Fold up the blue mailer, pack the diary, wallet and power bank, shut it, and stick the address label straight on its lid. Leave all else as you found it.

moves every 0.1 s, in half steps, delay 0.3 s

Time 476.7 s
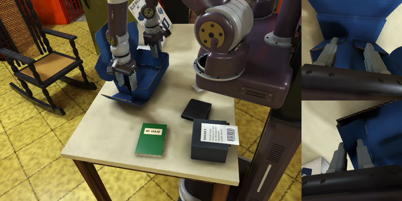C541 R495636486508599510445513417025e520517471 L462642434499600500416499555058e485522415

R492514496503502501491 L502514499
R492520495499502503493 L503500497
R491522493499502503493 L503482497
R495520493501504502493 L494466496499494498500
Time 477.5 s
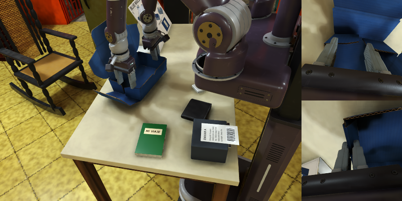C541 R494641486509599514446517417011e517521470 L460637434500600500415500552059e486517412

R500508500 L469470458502438489500
L473476450502438489500
R502502499 L475484443500440489500
R502502499 L479494439500440489500
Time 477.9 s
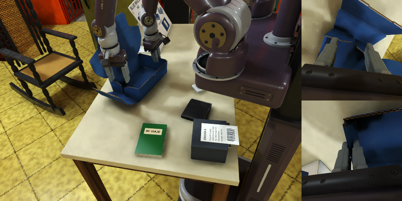C541 R494643486509599514445516418011e516523470 L454629428507600503402506517059e482513404

R502500499 L483502438503440490500
R503490501 L487506437503438490500
R503482501 L491508435500438489500
R503486501 L494508438500440489500
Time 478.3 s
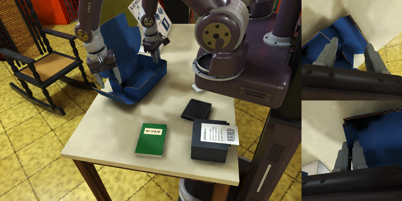C541 R494644486510599514445517418011e516524470 L449626416512599509405514471059e478512394

L496508444503442490500
L498506454502452493500
L498504467500466494500
L501502485499482496500
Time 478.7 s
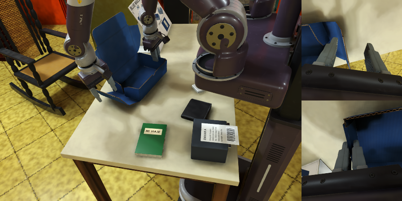C541 R494641486510599514445517418010e517521470 L447628403514598517429522432059e474513383

L502500495
hold
hold
hold
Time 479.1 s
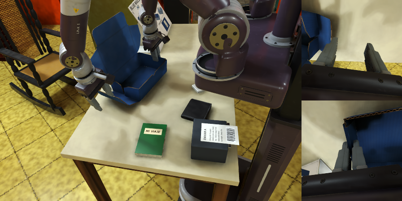C541 R494641486510599514445517418010e517522470 L446629397514597520447524419059e473513380

hold
R503500501 L503498501
hold
hold
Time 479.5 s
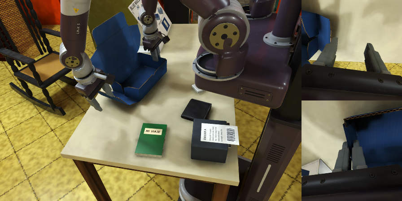C541 R494641486510599514445517418010e517522470 L446629397514597520447524419059e474513380

R503500501 L504500500
hold
L503498501
R507500497498500501500
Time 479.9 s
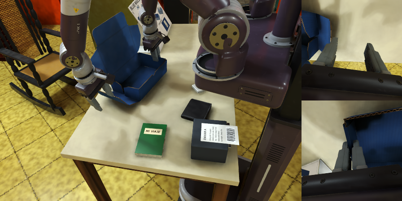C541 R494642486510599514445517418010e517522470 L446629397514597520446524419059e474513380

R513502495491500505500
R521504492486500509500
R522508490486500509500
R520510490488500507500
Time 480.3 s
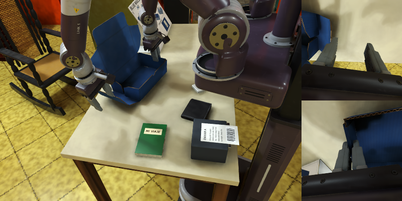C541 R495642486508599512445515418009e517521471 L446629397514597520446524419059e474513380

R517510494489500506500
R512508498
R508506499498498501500
R506506498497498499518
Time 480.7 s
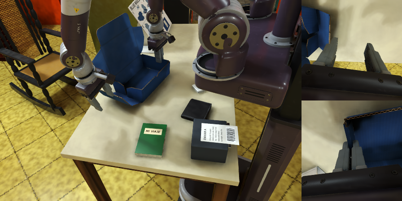C541 R498644484501600502444503417008e519520475 L446629397514597520446524419059e474513380

R506506498499500498500
hold
R503502501500500500500
R501490504
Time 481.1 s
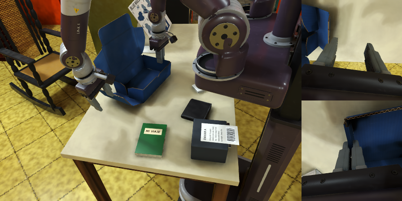C541 R499644483500600500445500417023e519521475 L446629397514597520446524419059e474513380

R498470505
R488460509507500495500
R479464512519500487500
R477476513522500485500
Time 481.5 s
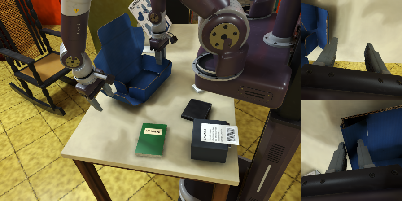C541 R499643483500600500445500417027e520519475 L446629397514597520446524419059e474513380

R486488509
hold
hold
R503498501502500499490
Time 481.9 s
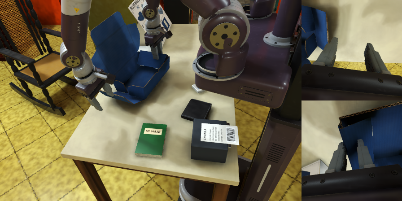C541 R495637486508599511445513417027e519517470 L446629397514597520446524419059e474513380

R502498499502500499490
R502500499500500500490
R503500501500500500490
R503500501502500499490
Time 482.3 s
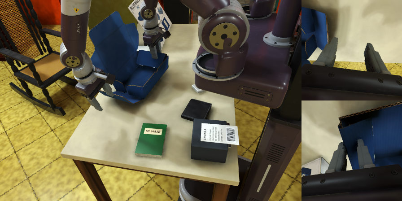C541 R495637486508599512445514417022e519517470 L446629397514597520446524419059e474513380

R503498501502502499490
hold
R504500500
hold
